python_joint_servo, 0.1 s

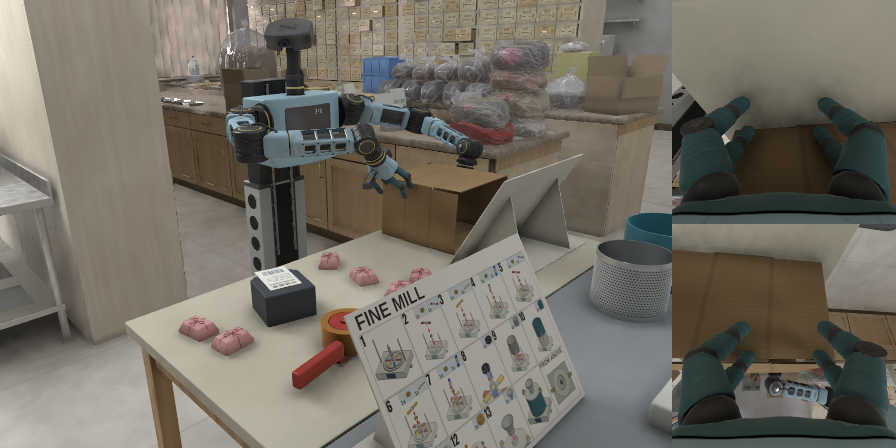R joints 87 34 -88 91 -65 60 43, 486 19 972, -8 64 -76, -99 -12 0, 70, tips 19 -43 131, 19 43 131, -19 43 131, -19 -43 131. L joints 61 66 -74 86 -84 75 11, 479 340 822, -2 -29 -96, 100 -9 0, 70, tips 19 43 131, 19 -43 131, -19 -43 131, -19 44 131. Torso joints 666. Base. Camera 1522 -1144 1396, -71 63 -33, 67 74 -3
right.servo_j([1.511, 0.588, -1.532, 1.594, -1.131, 1.052, 0.753])
right.gripper.move(0.070)
right.move_thumb(0.019, -0.043, 0.131)
right.move_index(0.019, 0.043, 0.131)
right.move_middle(-0.019, 0.043, 0.131)
right.move_ring(-0.019, -0.043, 0.131)
left.servo_j([1.072, 1.156, -1.289, 1.504, -1.460, 1.313, 0.184])
left.gripper.move(0.070)
left.move_thumb(0.019, 0.043, 0.131)
left.move_index(0.019, -0.043, 0.131)
left.move_middle(-0.019, -0.043, 0.131)
left.move_ring(-0.019, 0.044, 0.131)
torso.move(0.666)
base.move(0.000, 0.000, 0.000)

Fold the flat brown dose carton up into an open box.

right.servo_j([1.512, 0.444, -1.565, 1.500, -1.126, 1.013, 0.803])
right.gripper.move(0.069)
right.move_index(0.019, 0.042, 0.131)
right.move_middle(-0.019, 0.042, 0.131)
right.move_ring(-0.019, -0.041, 0.132)
left.servo_j([0.992, 1.174, -1.216, 1.330, -1.163, 1.316, -0.098])
left.move_thumb(0.019, 0.044, 0.131)
torso.move(0.665)
